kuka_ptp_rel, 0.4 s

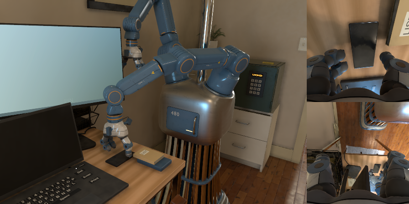R joints 15 -10 6 139 -25 50 -82, 267 -263 300, 0 0 -100, 0 100 0, 115, tips 0 -72 116, 15 70 117, -15 70 117. L joints -21 89 2 41 -29 63 -53, 581 -78 43, 0 9 -100, 0 100 9, 68, tips 0 58 117, 15 -33 109, -15 -32 109. Torso joints 181. Camera 1251 526 519, -80 -52 -30, -56 83 4

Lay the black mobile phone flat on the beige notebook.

L: PTP_REL {A1 0.17, A2 0.93, A3 -0.09, A4 -0.56, A5 -0.06, A6 -0.42, A7 -0.02}
L: GRIP(74.1)
L: SET_thumb({thumb_x 0.0, thumb_y 4.6, thumb_z 0.0})
